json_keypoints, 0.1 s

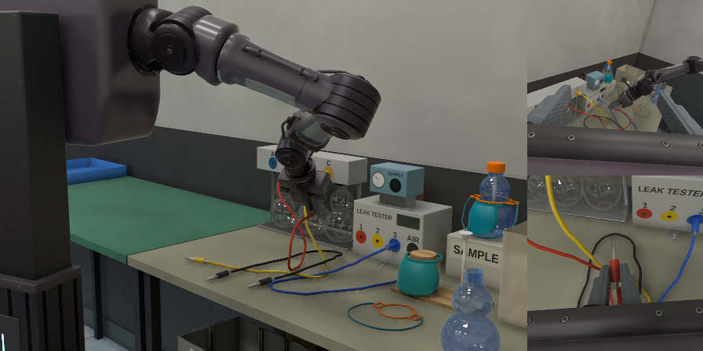R 513 -279 146, 64 3 -77, -5 -100 -8, 12. L 493 158 478, 15 -99 -7, -98 -16 13, 110. Base. Camera -958 -906 522, 87 45 -18, 46 -89 0
{"right": {"points": [436.3, -283.2, 237.9, 514.1, -263.3, 147.4, 512.6, -295.1, 144.7]}, "left": {"points": [474.2, 276.4, 486.8, 429.1, 147.6, 487.1, 556.2, 168.6, 469.7]}, "base": [0.0, 0.0, 0.000]}

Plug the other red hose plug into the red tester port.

{"right": {"points": [456.3, -301.2, 196.3, 535.4, -294.3, 105.7, 531.7, -314.3, 103.3]}, "left": {"points": [474.7, 276.2, 486.7, 429.6, 147.4, 486.9, 556.8, 168.4, 469.6]}, "base": [0.1, 0.0, 0.000]}
